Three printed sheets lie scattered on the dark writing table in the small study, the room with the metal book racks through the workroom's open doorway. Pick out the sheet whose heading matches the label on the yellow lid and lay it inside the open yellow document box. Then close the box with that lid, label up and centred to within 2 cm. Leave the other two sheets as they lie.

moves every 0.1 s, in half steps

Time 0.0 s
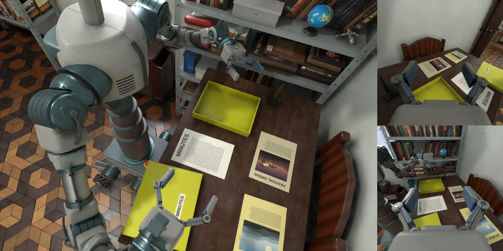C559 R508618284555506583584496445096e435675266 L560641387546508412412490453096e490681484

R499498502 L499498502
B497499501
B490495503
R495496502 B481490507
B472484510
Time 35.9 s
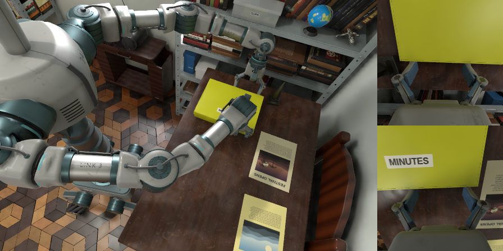C559 R553688359512597522593497463096e485631294 L573689411490596475407499537095e500625441

R494478499 L498480496
R493462496 L500462500
R491440488 L501438507
R491422483 L501424514500498500500
R490416481 L501416514
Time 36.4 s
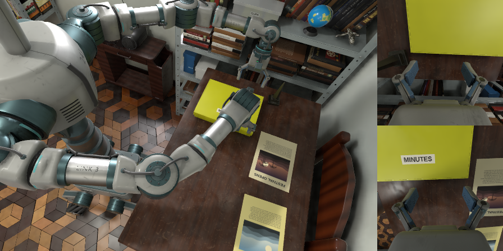C559 R551675356512597523593497463096e485625289 L574676413490596475407500536094e500620442

R489420482 L501420514
R493436484 L500438512
R494456490 L499458506
R497478494 L498476503
hold
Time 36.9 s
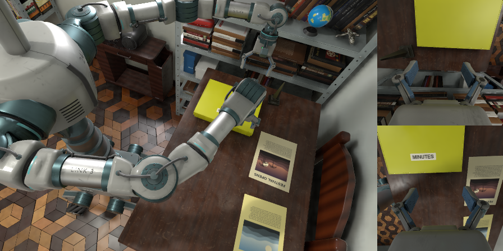C559 R550663354512597523593497463096e486618285 L575664416490596474407500536094e501614442

hold
hold
L495496497
hold
R495496497
R496496495
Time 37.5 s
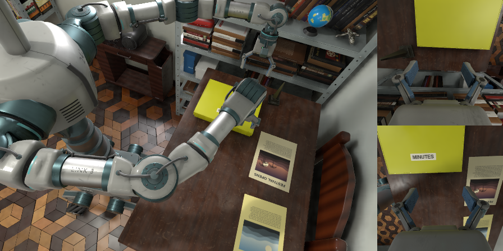C559 R550663354512597523593498463096e486618285 L575664416490596474407500537094e501614442

hold
hold
R497496498
hold
hold
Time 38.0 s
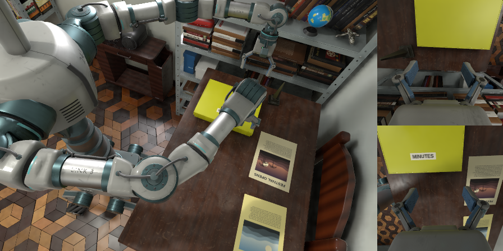C559 R550663353512597523593498463096e485618285 L575664416490596474407500536094e501614442

hold
hold
hold
hold
hold
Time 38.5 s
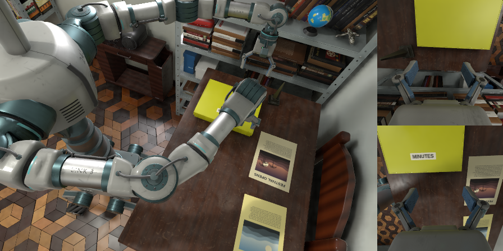C559 R550663353512597523593498463096e485618285 L575664416490596474407500536094e501614442

done
